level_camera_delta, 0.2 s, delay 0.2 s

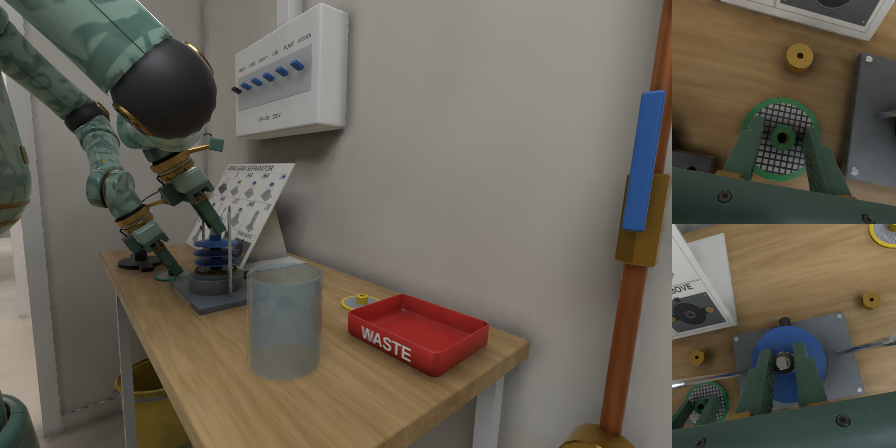R -231 106 660, 41 85 34, 63 0 -78, 19. L -363 219 758, 40 85 33, 64 0 -77, 38. Base. Camera 240, 0 14 99, 100 -3 0

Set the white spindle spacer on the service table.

R500489500500500500481 L500499500 B500500500
